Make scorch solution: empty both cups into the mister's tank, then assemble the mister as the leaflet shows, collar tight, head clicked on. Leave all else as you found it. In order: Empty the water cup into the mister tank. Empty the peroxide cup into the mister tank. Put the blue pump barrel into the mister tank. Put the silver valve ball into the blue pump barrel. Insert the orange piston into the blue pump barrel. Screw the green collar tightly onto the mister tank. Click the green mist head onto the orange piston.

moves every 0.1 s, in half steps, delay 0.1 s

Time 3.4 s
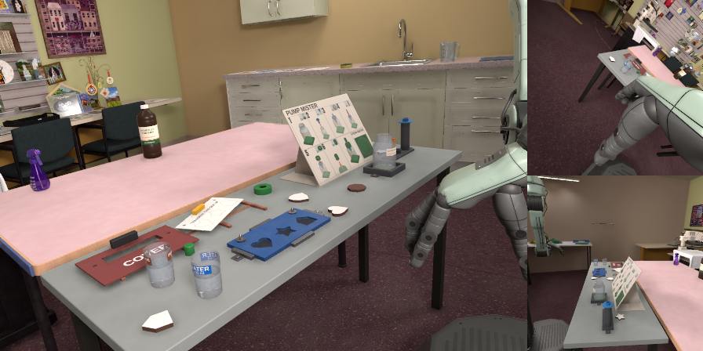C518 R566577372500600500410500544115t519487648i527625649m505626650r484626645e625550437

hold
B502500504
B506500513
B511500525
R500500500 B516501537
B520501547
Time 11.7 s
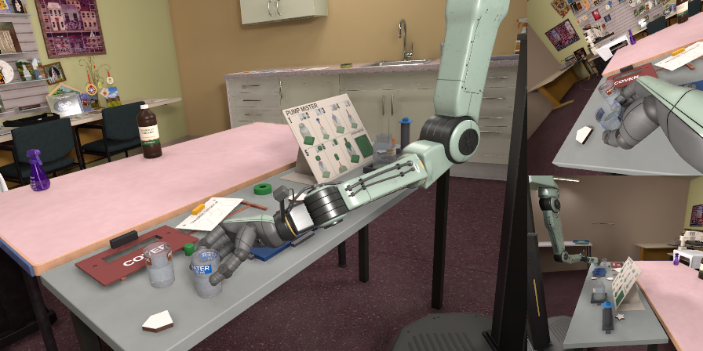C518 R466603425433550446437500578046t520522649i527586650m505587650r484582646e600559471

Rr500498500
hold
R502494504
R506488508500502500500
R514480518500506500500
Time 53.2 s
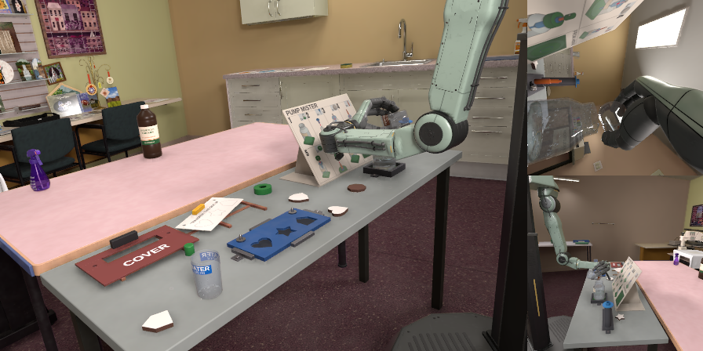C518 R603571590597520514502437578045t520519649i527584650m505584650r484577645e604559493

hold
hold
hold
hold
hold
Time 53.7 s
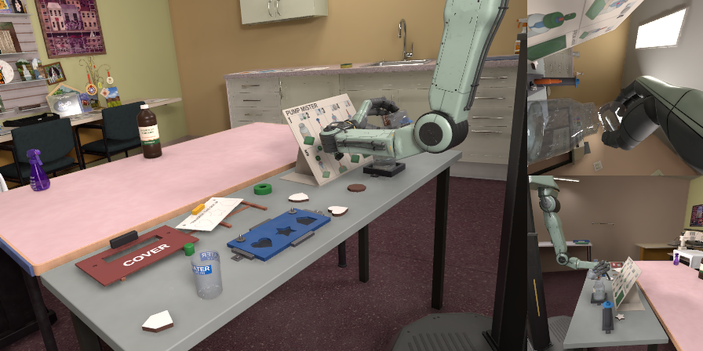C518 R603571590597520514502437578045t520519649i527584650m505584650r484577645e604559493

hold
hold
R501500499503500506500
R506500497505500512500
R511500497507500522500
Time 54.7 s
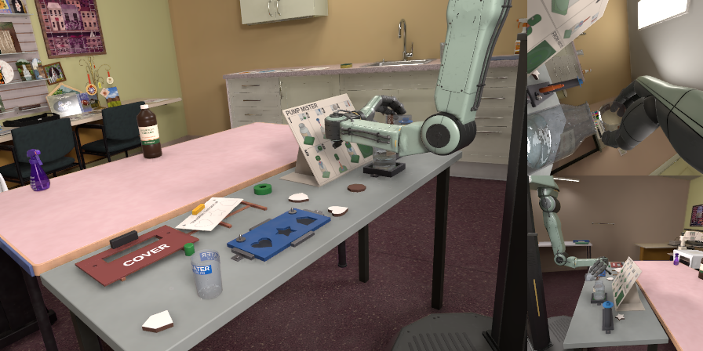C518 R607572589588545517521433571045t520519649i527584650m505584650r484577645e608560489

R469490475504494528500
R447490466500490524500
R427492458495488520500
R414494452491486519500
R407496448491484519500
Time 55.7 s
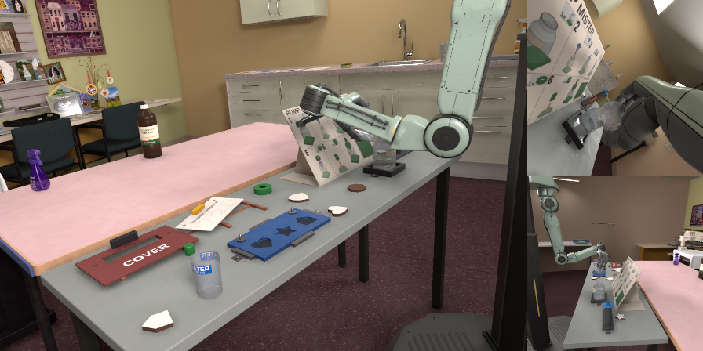C518 R572571568557578527531449580045t520519649i527584650m505584650r484577645e605560485

R411502441490484520500
R413502438491482519500
R416506438493480520500
R415506436491480522500
R415506436490482520500
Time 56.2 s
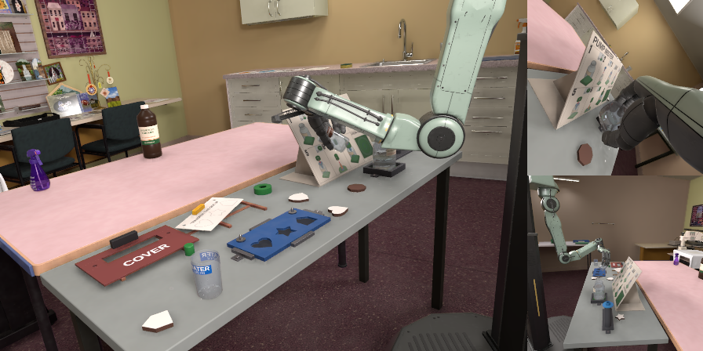C518 R544572550535589529524462589045t520519649i527584650m505584650r484577645e600560484

R416506435491482519500
R417508433491484519500
R416508432488486519500
R419508432488486519500
R420510430490486518500
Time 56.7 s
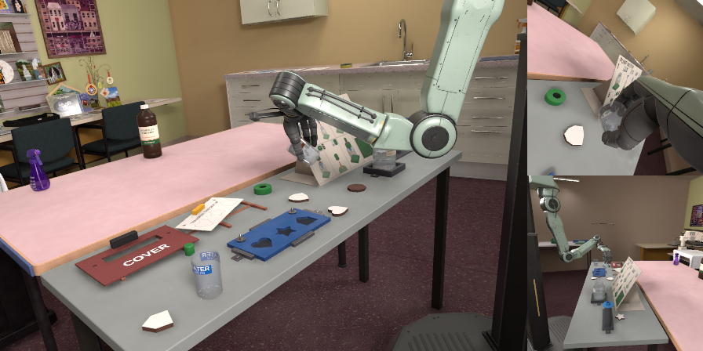C518 R520574532513596525516473595045t520519649i527584650m505584650r484577645e592558482

R421512429490486518500
R421510429488486519500
R423512427488484519500
R424514426491484519500
R427514426491484519500
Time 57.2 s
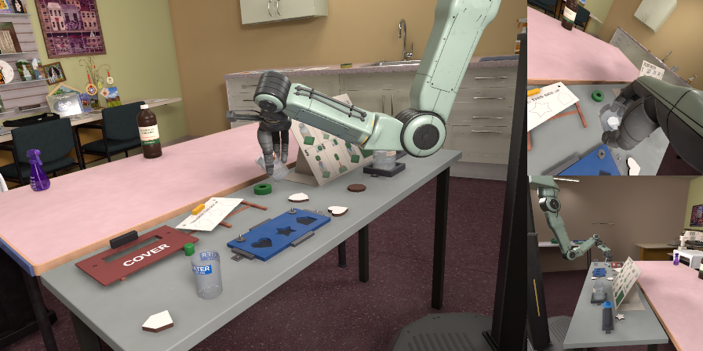C518 R498577512494598516506484599045t520519649i527584650m505584650r484577645e584556478

R428514424490484520500
R430516423490482520500
R430516423491482519500
R431516421491484519500
R432520420491484522500
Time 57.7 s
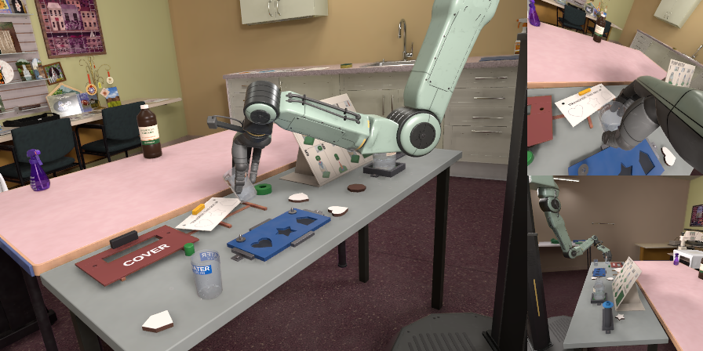C518 R477581491475597506493492599045t520519649i527584650m505584650r484577645e579554473

R434520418491484522500
R436522418491484519500
R438524417491482519500
R439524418490482520500
R441526417490484520500
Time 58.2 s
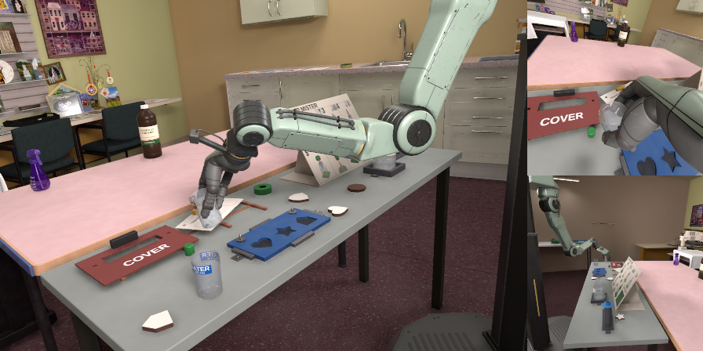C518 R459587468458591494479497598045t520519649i527584650m505584650r484577645e574551467

R443528416491484522500
R448534418493484520500
R452538422492484517500
R463540437492486515500
R475538453494490513500
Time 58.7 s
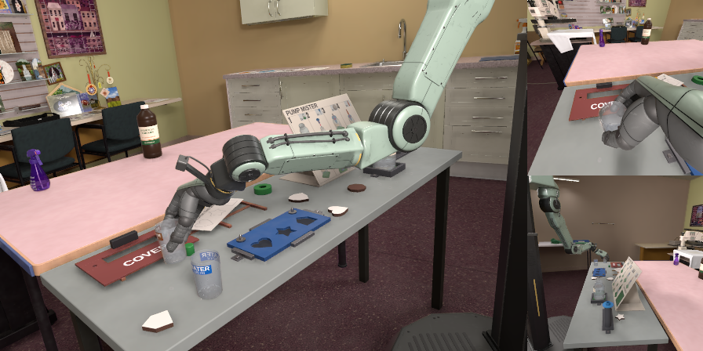C518 R443595445445581480465500594045t520519649i527584650m505584650r484577645e568547460

R486532474498494509500t502519497r500499500
R494524489499496504500
R500516497
R500508500
R499504501
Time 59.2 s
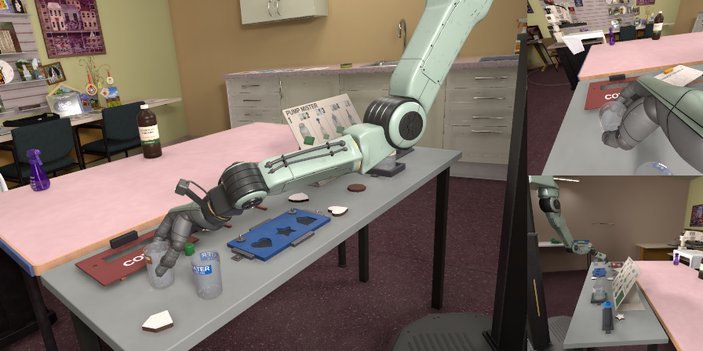C518 R439603437441577474460500592045t520520649i527584650m505584650r484576645e566545458

hold
hold
hold
hold
hold
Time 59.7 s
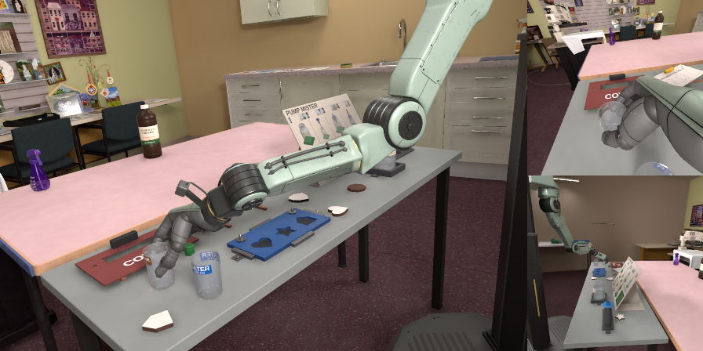C518 R439603437441577474460500592045t520519649i527584650m505584650r484576645e566545458

Rt501512499i500492499m500495499
Rt500503500i500498500m500499500
Rt500499500i500501500m500501500
Rr500501500
Ri500501500m500501500r500502500
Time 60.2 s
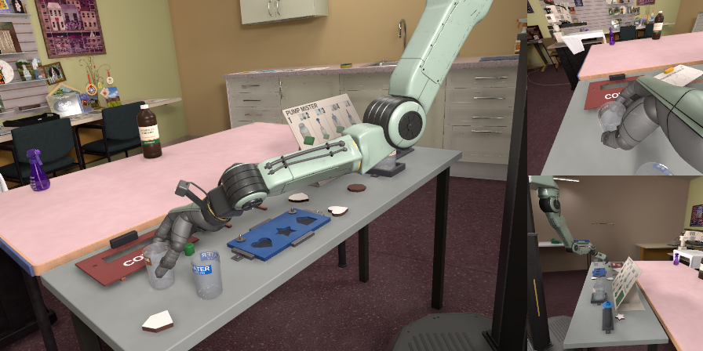C518 R439603437441577474460500592048t520518649i528584651m505585651r484576645e566545458

Rt500499500i500501500m500501500
Rt500497500i500504500m500504500r500504500
Rt499494499i500509499m500510499r500510500
Rt499497499i500509499m500508499r500513500
Rt499500500r500513500
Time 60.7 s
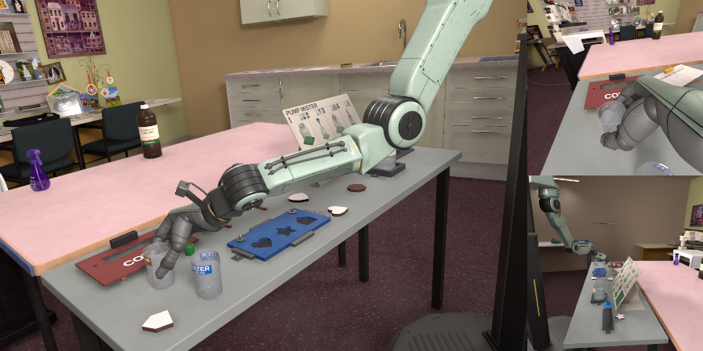C518 R439603437441577474460500592057t520514649i528589650m505590650r484582645e566545458

Rt500503500i499502500m500501500r500509500
Rt500504500
hold
Ri500499500
hold
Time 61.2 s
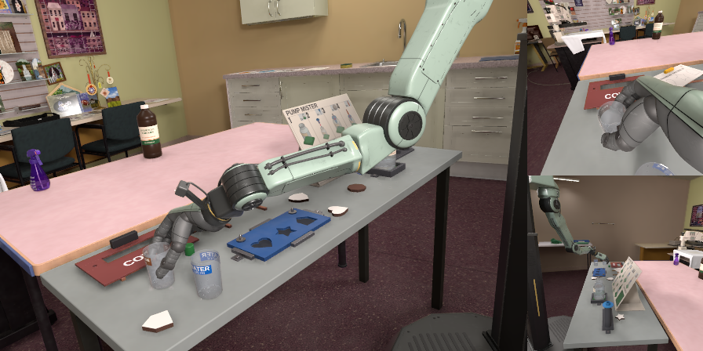C518 R439603437441577474460500592060t520516648i527595650m505595650r484595645e566545458

hold
hold
hold
hold
hold
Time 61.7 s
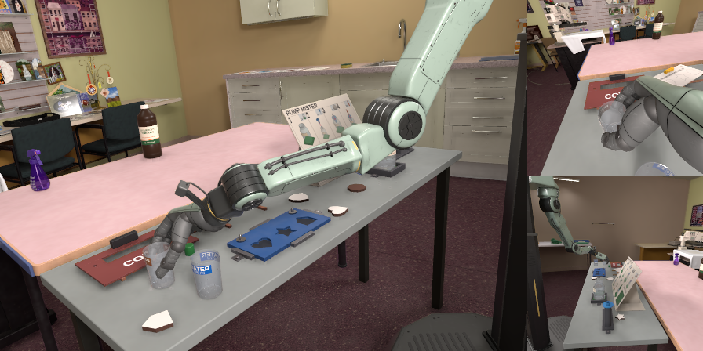C518 R439603437441577474460500592059t520517648i527595650m505595650r484595645e566545458

hold
hold
hold
hold
hold
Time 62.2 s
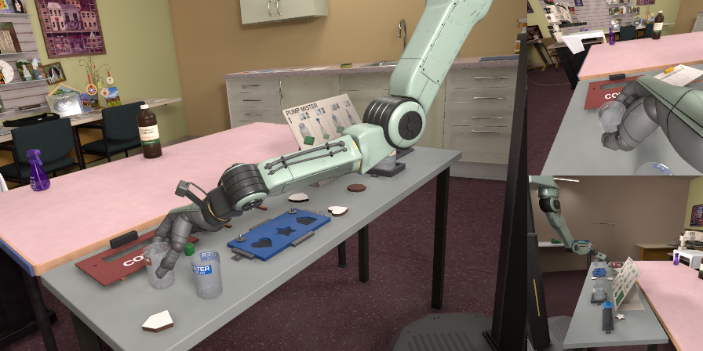C518 R439603437441577474460500592059t520517648i527595650m505595650r484595645e566545458

hold
hold
hold
hold
hold
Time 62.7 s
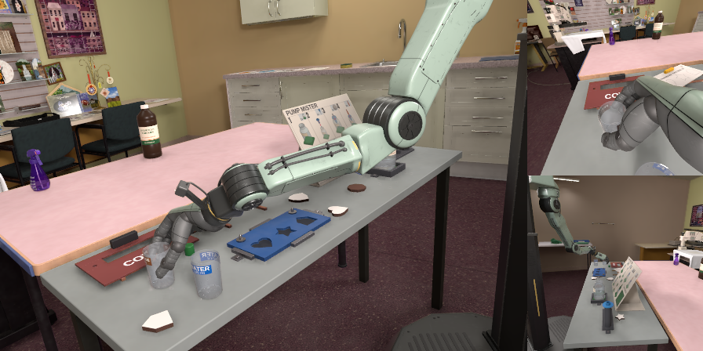C518 R439603437441577474460500592059t520517648i527595650m505595650r484595645e566545458

hold
hold
hold
hold
hold
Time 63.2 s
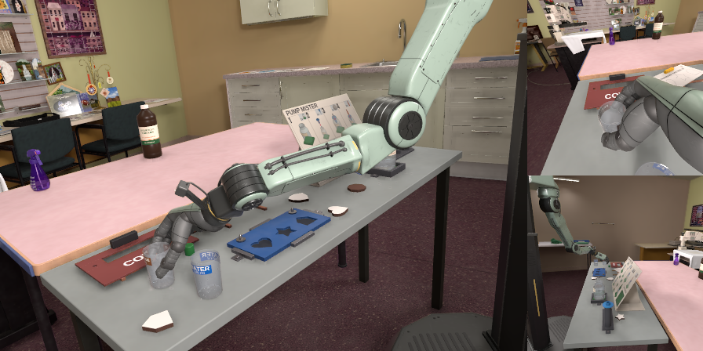C518 R439603437441577474460500592059t520517648i527595650m505595650r484595645e566545458

hold
hold
hold
hold
hold
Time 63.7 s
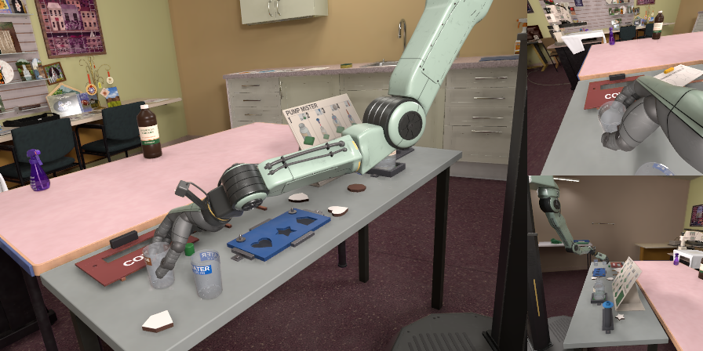C518 R439603437441577474460500592059t520517648i527595650m505595650r484595645e566545458

hold
hold
hold
hold
hold
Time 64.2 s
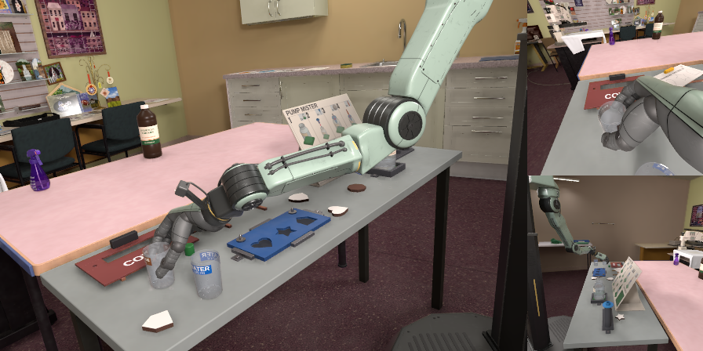C518 R439603437441577474460500592059t520517648i527595650m505595650r484595645e566545458

hold
hold
hold
hold
hold
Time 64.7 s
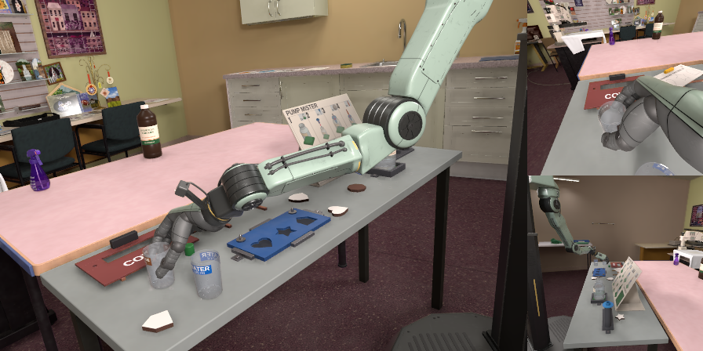C518 R439603437441577474460500592059t520517648i527595650m505595650r484595645e566545458

hold
hold
hold
hold
hold
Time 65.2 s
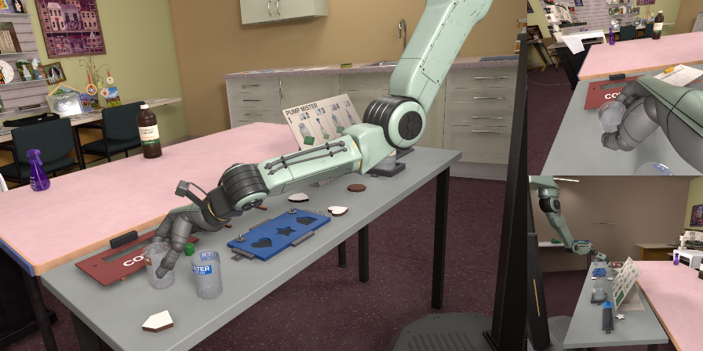C518 R439603437441577474460500592059t520517648i527595650m505595650r484595645e566545458

hold
hold
hold
hold
hold
